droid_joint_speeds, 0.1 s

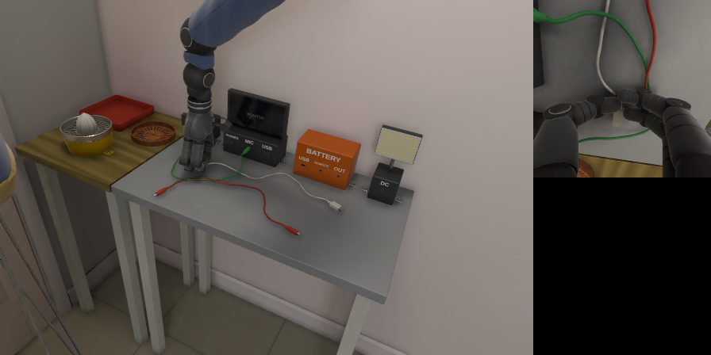R joints 91 3 -126 96 -54 -3 -24, 649 112 817, 0 1 -100, -90 -43 0, 0, tips 0 -13 158, 15 3 159, -15 13 160. Torso joints 841. Base. Camera 79 -598 1415, 64 52 -57, 67 -74 8

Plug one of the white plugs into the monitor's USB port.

[0.08, 0.02, 0.06, 0.08, -0.06, 0.04, 0.04, 1.00, 0.000, 0.000, 0.000, 0.000, 0.000, 0.000, 0.000, 0.000, 0.000, 0.000, 0.000, 0.000, 0.00]
